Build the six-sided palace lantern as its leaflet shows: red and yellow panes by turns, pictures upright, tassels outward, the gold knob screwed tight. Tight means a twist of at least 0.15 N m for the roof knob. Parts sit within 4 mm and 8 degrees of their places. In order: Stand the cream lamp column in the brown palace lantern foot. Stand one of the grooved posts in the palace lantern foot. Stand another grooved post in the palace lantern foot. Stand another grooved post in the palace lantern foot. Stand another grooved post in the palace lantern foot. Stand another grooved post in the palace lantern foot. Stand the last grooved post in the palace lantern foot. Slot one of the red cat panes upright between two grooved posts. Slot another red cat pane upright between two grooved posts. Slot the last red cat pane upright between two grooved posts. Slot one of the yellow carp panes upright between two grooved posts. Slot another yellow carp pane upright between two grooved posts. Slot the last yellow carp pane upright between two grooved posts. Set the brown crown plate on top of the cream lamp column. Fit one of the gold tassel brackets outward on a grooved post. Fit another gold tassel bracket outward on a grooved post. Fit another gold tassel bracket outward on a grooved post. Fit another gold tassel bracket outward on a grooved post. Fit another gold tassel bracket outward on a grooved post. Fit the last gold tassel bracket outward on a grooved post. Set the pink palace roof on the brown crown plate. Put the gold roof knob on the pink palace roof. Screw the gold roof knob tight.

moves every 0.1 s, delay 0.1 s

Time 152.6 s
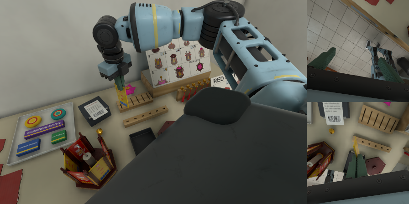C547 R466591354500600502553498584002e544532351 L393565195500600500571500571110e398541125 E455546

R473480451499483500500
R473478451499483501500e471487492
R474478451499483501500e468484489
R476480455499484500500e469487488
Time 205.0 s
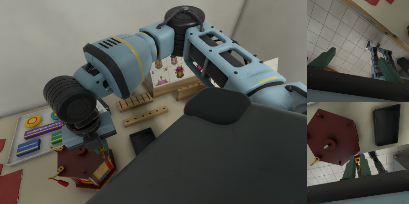C547 R459601294500600501590500543012e517534344 L393565195500600500571500571110e398541125 E455546

R479504476
R489510487
R496512496
R500509500
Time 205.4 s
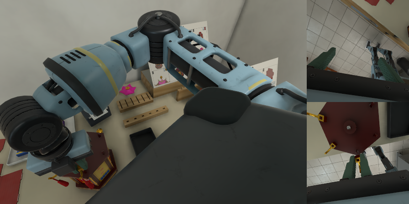C547 R450602283499600501590501543012e504535337 L393565195500600500571500571110e398541125 E455546

hold
hold
hold
R500501501
R499502502
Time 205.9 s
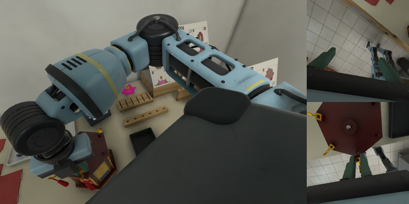C547 R450604282499600500590501543012e503536337 L393565195500600500571500571110e398541125 E455546

R498504502
R498505502
R499505501
R500505500
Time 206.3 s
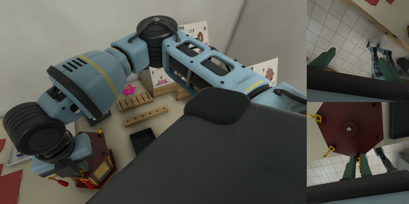C547 R449606283499600500590501543012e503537337 L393565195500600500571500571110e398541125 E455546

R500505500
R500505500
R500506500
R500506500
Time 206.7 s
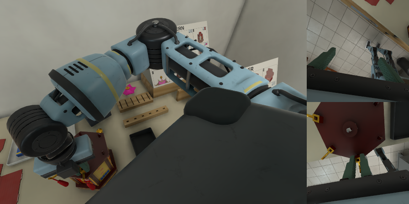C547 R449608283499600500590501543012e503539337 L393565195500600500571500571110e398541125 E455546

R500505500
R500505500
R500505500
R500505500
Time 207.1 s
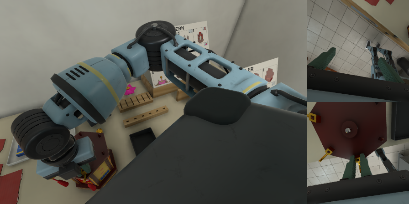C547 R449611283499600500590501543012e503540337 L393565195500600500571500571110e398541125 E455546

R500504500
R500500500
hold
hold
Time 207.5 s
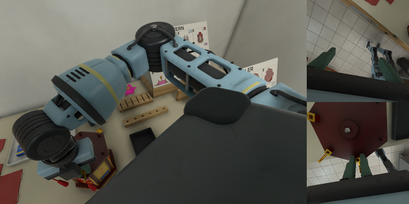C547 R449611283499600500590501543012e503541337 L393565195500600500571500571110e398541125 E455546

hold
hold
hold
R500500500500500500514
hold
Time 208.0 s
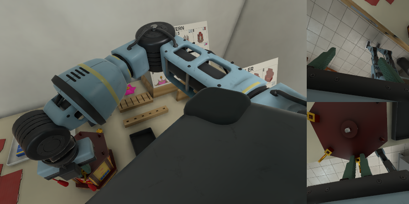C547 R449611283499600500590501543012e503541337 L393565195500600500571500571110e398541125 E455546

hold
hold
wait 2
R500493500
R501485501
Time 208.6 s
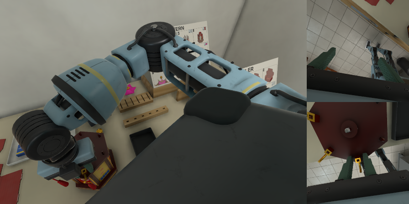C547 R449611283499600500590501543026e503541337 L393565195500600500571500571110e398541125 E455546

R504478504
R508477509
R517485520
R527497531
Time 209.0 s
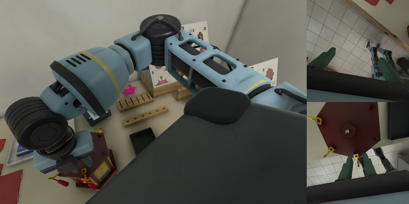C547 R451603285499600500590501543026e506536339 L393565195500600500571500571110e398541125 E455546

R534505539e547500522
R539509544e555501521
R541510546
R542510547501500500500
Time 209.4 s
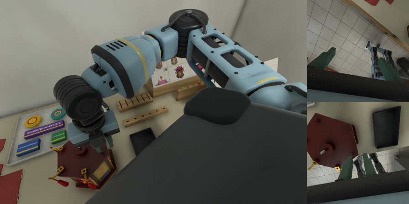C547 R465604302498600500590501543026e526536348 L393565195500600500571500571110e398541125 E455546

R541510547
R541510546e560505502
R541510546e558504497
R540509547
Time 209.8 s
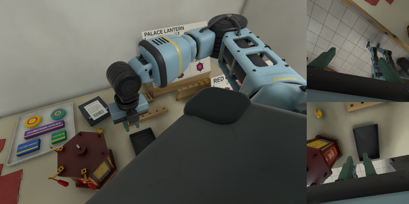C547 R483608323498600501590501543026e554540352 L393565195500600500571500571110e398541125 E455546

R540510547
R541511547501501500500
R541510547
R541510547
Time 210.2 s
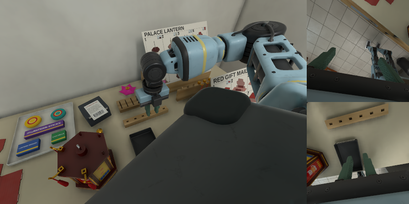C547 R501613344498600502591501542026e578543347 L393565195500600500571500571110e398541125 E455546

R540509547
R539509546
R536509542
R531508536
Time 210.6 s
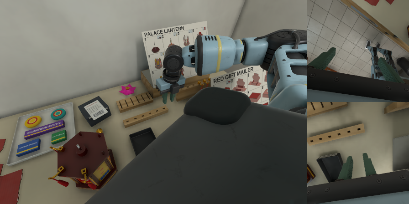C547 R519617365498600502591501542026e592546341 L393565195500600500571500571110e398541125 E455546

R522506526501500500500
R513503516
R506501507
R502500502
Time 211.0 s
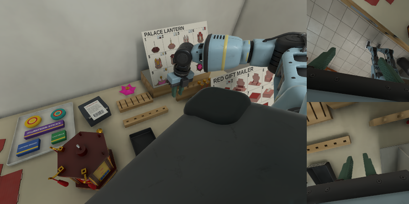C547 R530620377498600503591501542026e596546338 L393565195500600500571500571110e398541125 E455546

hold
hold
B499498500
B496491501
B493483501
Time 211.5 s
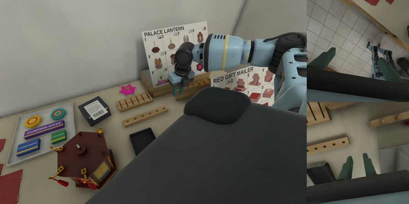C547 R530619377498600503591500542026e597547338 L393565195500600500571500571110e399541125 E455546

B491476502
B491475502
B492479502
B494486501
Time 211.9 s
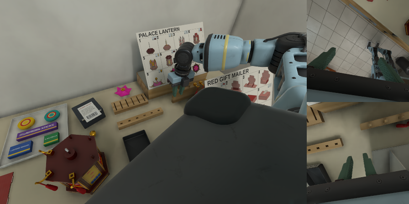C547 R530620377498600503591501542026e596547338 L393565195500600500571500571110e398541125 E455546

hold
hold
hold
hold
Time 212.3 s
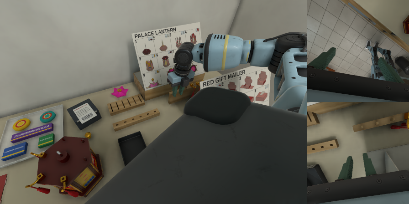C547 R530620377498600503591501542026e596547338 L393565195500600500571500571110e398541125 E455546

hold
hold
hold
hold
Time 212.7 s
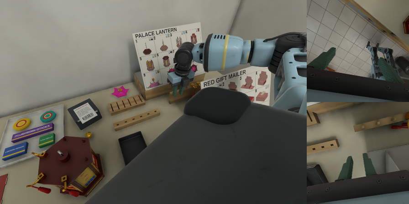C547 R530620377498600503591501542026e596546338 L393565195500600500571500571110e398541125 E455546

R501500505
R503501512
R505502522
R507502532
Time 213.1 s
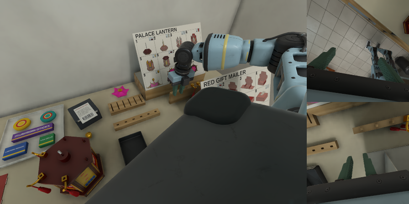C547 R531620380498600503591500542026e596547339 L393565195500600500571500571110e398541125 E455546

R514503540
R522504544
R533504540
R539503533
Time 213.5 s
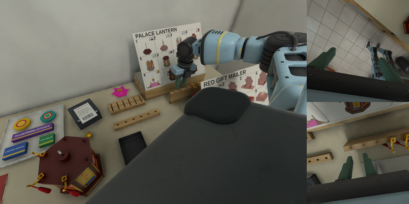C547 R537621396498600502591501542026e591547342 L393565195500600500571500571110e398541125 E455546

R539503523
R534502515
R525501509
R515501506
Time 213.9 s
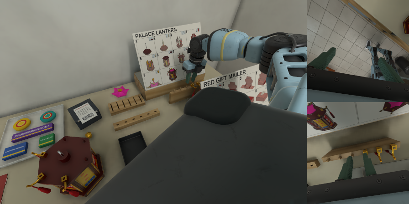C547 R553622407498600503591501542026e592548341 L393565195500600500571500571110e398541125 E455546

R507501503
hold
hold
hold
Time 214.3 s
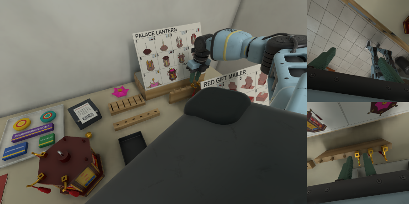C547 R558623409498600503591500542026e592548341 L393565195500600500571500571110e398541125 E455546

R500503499500501501500
R499508499
R499513498501501500500
R499516498501501499500
R500514499
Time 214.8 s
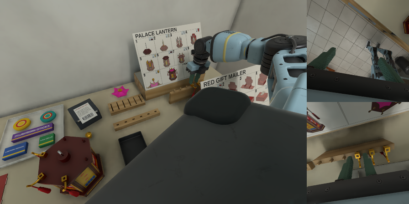C547 R557626408498600503591501541026e592549341 L393565195500600500571500571110e398541125 E455546

R499511500
hold
R500502500
R501500500500500500496
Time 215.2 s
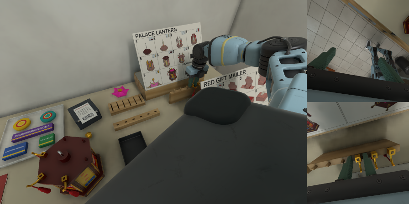C547 R557631408498600504591500541026e591550341 L393565195500600500571500571110e398541125 E455546

hold
hold
R500500500500500500496
hold
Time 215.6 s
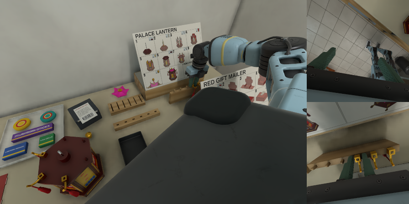C547 R557631408498600504591500541022e591550341 L393565195500600500571500571110e398541125 E455546

R500500500500500500496
hold
R500500500500500500496
hold
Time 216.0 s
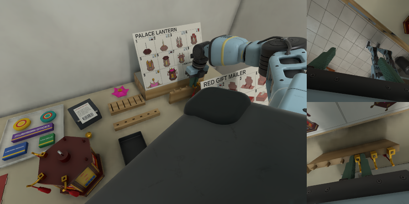C547 R557631408498600504591500540014e591550341 L393565195500600500571500571110e398541125 E455546

R500500500500500500497
hold
R500500500500500500497
R500500500500500500497
R500500500500500500497
R500500500500500500497
R500500500500500500497
R500500500500500500497
R500499500500500500497
R500493500500500500497
R500485500500500500497
R499475499500499500497
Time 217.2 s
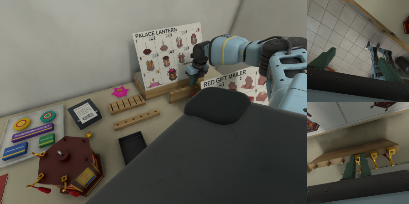C547 R557629408498600504591500541013e592550341 L393565195500600500571500571110e398541125 E455546

R496466497500498500497
R488461491500492500497
R478460484500485500497
R466469476500477500505e503491499
